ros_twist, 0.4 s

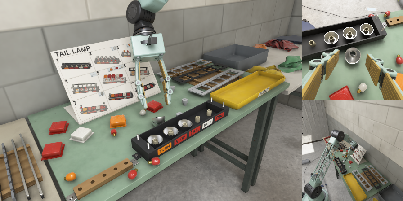R 736 -46 88, -23 50 -84, 91 41 0, 74. Base. Camera 606 619 444, 19 -86 -46, -98 -19 -5

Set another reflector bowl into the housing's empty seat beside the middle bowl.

twist: {linear: {x: -0.016, y: 0.041, z: -0.065}, angular: {x: 0.02, y: -0.01, z: 0.00}}
gripper: {position: 0.064}
cmd_vel: {linear: {x: 0.000, y: 0.000}, angular: {z: 0.000}}
